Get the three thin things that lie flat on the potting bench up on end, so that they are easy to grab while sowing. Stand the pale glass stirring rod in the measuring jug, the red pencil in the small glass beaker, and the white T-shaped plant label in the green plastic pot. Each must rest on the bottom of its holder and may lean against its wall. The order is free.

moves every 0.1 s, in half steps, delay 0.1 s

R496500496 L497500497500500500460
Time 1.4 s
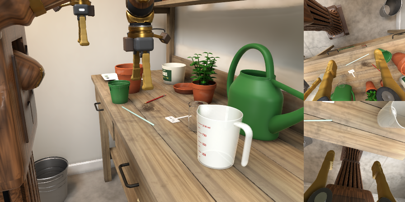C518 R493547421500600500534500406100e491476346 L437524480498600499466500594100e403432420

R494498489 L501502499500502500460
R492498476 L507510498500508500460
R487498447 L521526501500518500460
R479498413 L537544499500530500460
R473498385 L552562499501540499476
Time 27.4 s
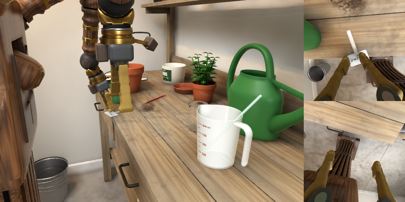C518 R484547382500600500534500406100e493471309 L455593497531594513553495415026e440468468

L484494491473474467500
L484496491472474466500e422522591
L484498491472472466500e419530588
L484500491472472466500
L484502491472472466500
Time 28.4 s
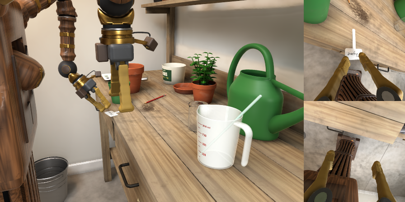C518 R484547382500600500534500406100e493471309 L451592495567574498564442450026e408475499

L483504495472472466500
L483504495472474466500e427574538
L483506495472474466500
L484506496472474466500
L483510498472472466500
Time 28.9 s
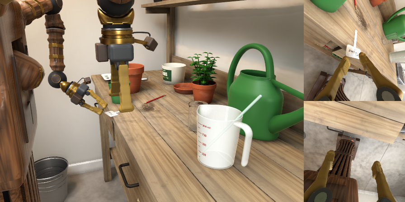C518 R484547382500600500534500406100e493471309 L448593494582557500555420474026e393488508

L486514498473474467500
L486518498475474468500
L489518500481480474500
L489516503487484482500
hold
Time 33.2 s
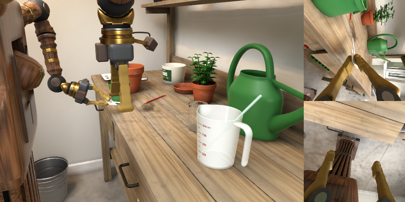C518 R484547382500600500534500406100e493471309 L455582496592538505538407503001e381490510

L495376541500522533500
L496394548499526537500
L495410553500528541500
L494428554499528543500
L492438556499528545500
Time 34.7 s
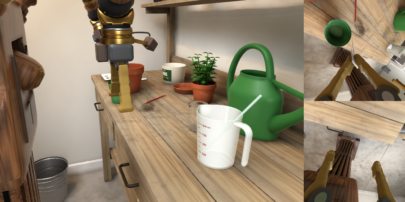C518 R484547382500600500534500406100e493471309 L454546525529590467586460467001e422457478

L494510538497522533500
L494512527500516524500
L495510514
hold
hold
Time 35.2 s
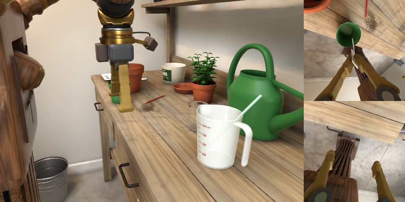C518 R484547382500600500534500406100e493471309 L454547533504593464587479455001e429469483

hold
hold
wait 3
L498498496
hold
hold
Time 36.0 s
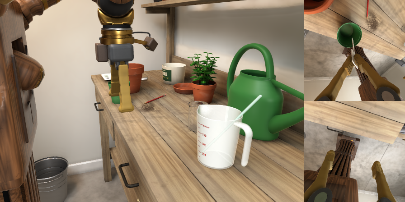C518 R484547382500600500534500406100e493471309 L454548533503593464587480455001e429470483

L500512497
L500530500
L504562501
L507590504
L509610505499502499500
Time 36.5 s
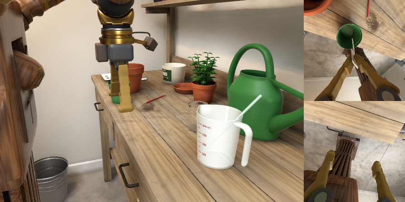C518 R484547382500600500534500406100e493471309 L455551533503593464587479454001e430472484

L509614505
L507600504500500500500
L504580501
L500554500
L499534499
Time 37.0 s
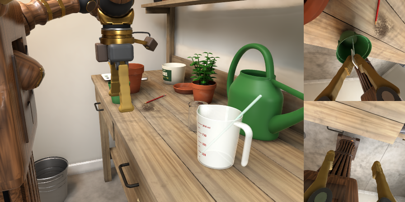C518 R484547382500600500534500406100e493471309 L457572535503593463586479454001e433486488

hold
L497506497
hold
hold
hold
L496500496500500500510
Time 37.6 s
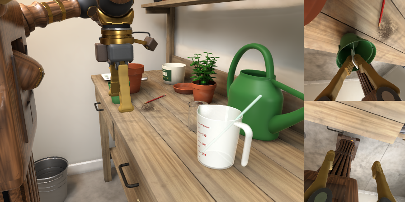C518 R484547382500600500534500406100e493471309 L458576535503593464586479454001e433489489

L496500496500500500507
hold
hold
L496494496
L497488497
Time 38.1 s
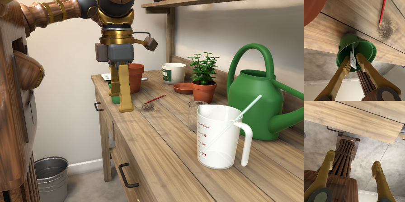C518 R484547382500600500534500406100e493471309 L458576535503593463586479454013e433489489

L499474499e495518509
L501456501501500499500e497512506
L516440501507502498500e504500498
L538432497514506499500
L569440490521508501500
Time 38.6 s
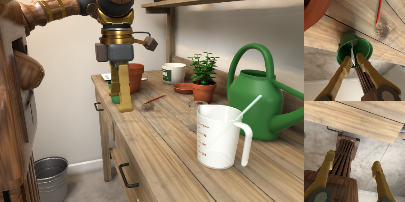C518 R484547382500600500534500406100e493471309 L459571536503593464586479454013e432486489

L597460483530510500500
L615488478534512501500
L621518475537512501500
L614550474534512501500
L598578476530510500500
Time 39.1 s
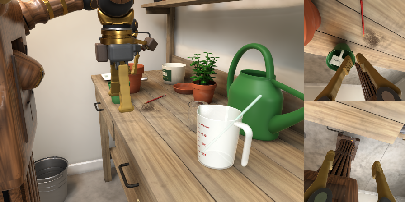C518 R484547382500600500534500406100e493471309 L474564534501598479584488446013e441483479

L577598478525508499500
L552612482518506498500
L529608486513504498500
L509588490
L500558492
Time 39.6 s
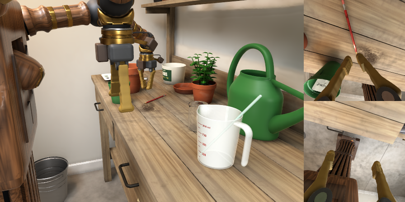C518 R484547382500600500534500406100e493471309 L493583530499600498580499440013e450498472

L495530493501500499500
hold
hold
hold
hold
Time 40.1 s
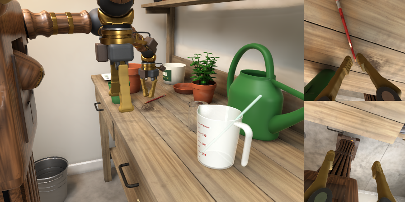C518 R484547382500600500534500406100e493471309 L495590530500600499579500439013e450504473

L486498492
hold
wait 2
L485510489500500500507
L484522485
L482538484
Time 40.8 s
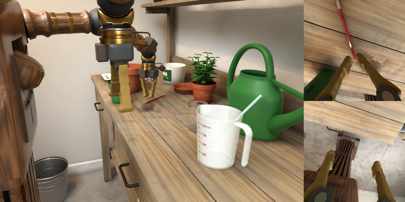C518 R484547382500600500534500406100e493471309 L495590530500600500579500439014e450504473

L484546485
L487542488
L487532491
L488518492
L486516492500498500500
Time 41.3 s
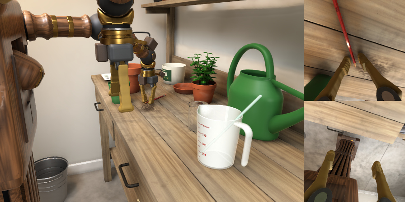C518 R483547382500600500534500406100e493471309 L494597529499600499579500439020e450508473

hold
hold
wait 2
L484516491499498501490
L484516491499498501490
L484516491499498501490
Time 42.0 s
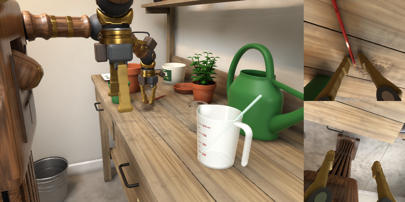C518 R483547381500600500534500406100e493471309 L494597529500600501579500438020e450508473

hold
hold
L481516494499498501491
hold
L479514497499498501497
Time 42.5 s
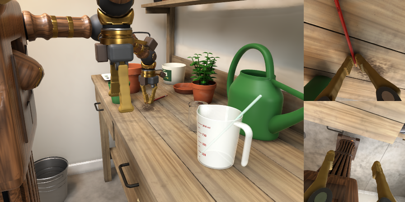C518 R483547381500600500534500406100e493471309 L495598528500600500579500438006e450509472

hold
hold
hold
hold
L480508495
L481500494
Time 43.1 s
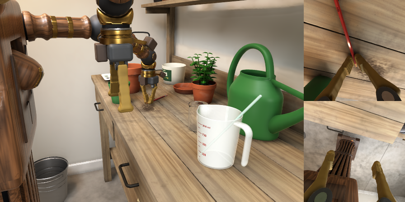C518 R483547381500600500534500406100e493471309 L495598529500600500579500438004e450509473

L486484492
L491462486496496499500
Re507514510 L500436470491494498500e493488510
L509416454484490494500
R496498499 L519410436474484493500
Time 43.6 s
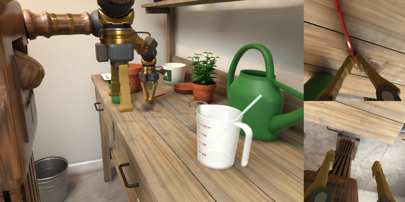C518 R484547382500600500534500406100e493471309 L496592527501600498580498439004e451505472

L525410420467478491500
L530414405460474490500
L534420398457472490500
L535426397454470491500
L535430397454470491500
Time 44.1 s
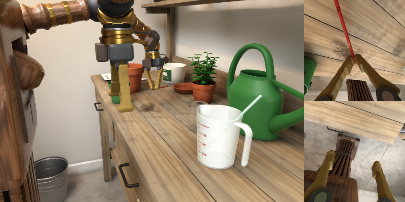C518 R484547382500600500534500406100e493471309 L503575512509597477587481454004e450492469

L537432398454470491500
L538434397456472489500
L540434398454472488500
L541436399454472488500
L544436402454472488500
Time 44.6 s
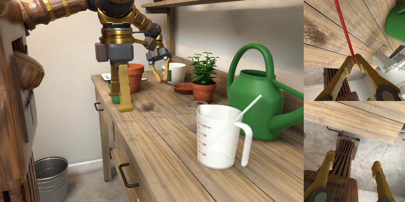C518 R484547382500600500534500406100e493471309 L512563493522585453592465480004e449484467

L546436403456472489500
L546436403457472488500e500504503
L546438403457470488500
L546438403457470488500
L546440406456470489500
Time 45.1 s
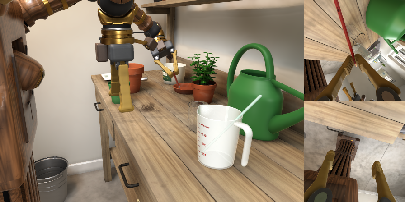C518 R484547382500600500534500406100e493471309 L521551474539566436590457509004e447476464

L546444406456472489500
L547446407457472488500
L546448409457472488500
L544452410457472488500
L541460418459474489500
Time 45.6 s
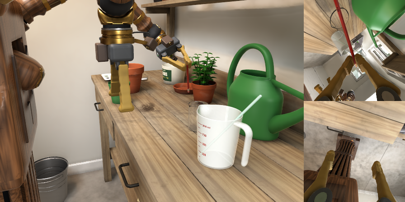C518 R484547382500600500534500406100e493471309 L531540456556543429582458539004e445470461

L537470428463476490500
L526480445471482493500
L517488461481486494500
L508494477490492496500
hold
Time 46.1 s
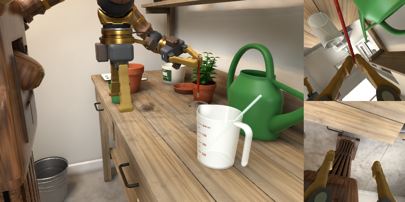C518 R484547382500600500534500406100e493471309 L537536444567525430573464558004e445469459

hold
hold
hold
L496512502
L496528504
L498560509
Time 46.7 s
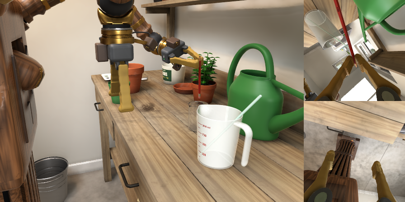C518 R484547382500600500534500406100e493471309 L538536443568523430573464559004e446469459

L499586513
L498606514499500499500
L499612516
L496600513
L496580510
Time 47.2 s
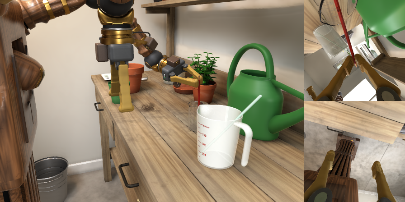C518 R484547382500600500534500406100e493471309 L539554446568523430573464559004e450482462

L495554506
L496534504
hold
hold
hold
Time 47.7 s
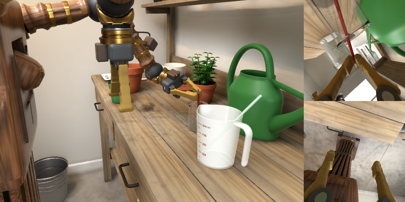C518 R484547382500600500534500406100e493471309 L539563447568522430573464559004e453492464

hold
L494500500500500500520
hold
hold
hold
L493496499
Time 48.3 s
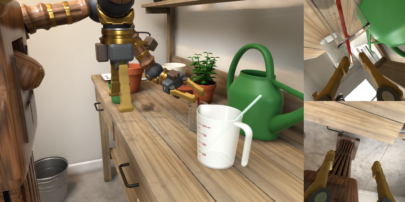C518 R484547382500600500534500406100e493471309 L539564448568522430573464559026e453492464

L489496503
L479492514e498526514
L467488524
L452478532
L435466535
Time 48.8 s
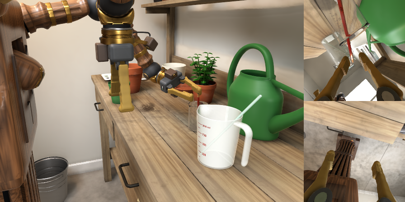C518 R484547382500600500534500406100e493471309 L537563449568522430573464559026e452491466

L421454530
L409440522
L413440512
L428450504
L450466501
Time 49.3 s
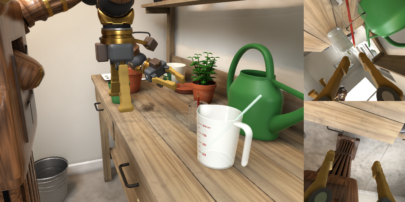C518 R484547382500600500534500406100e493471309 L522554455568522431572464559026e445479471

L472480498
hold
hold
hold
hold
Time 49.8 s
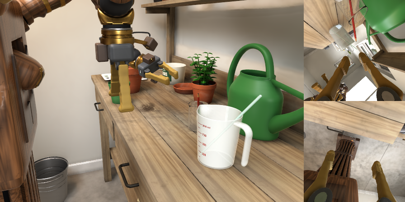C518 R484547382500600500534500406100e493471309 L517551456568522430572464559026e441473472

hold
hold
hold
hold
hold
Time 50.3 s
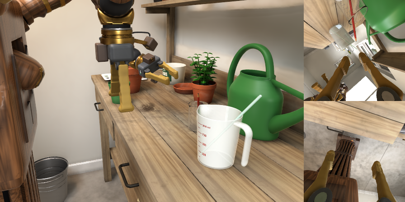C518 R484547382500600500534500406100e493471309 L517551456568522430573464559026e441473472

hold
hold
hold
hold
hold
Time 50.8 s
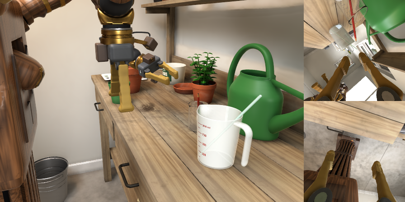C518 R484547382500600500534500406100e493471309 L517551456568522430573464559026e441473472

done
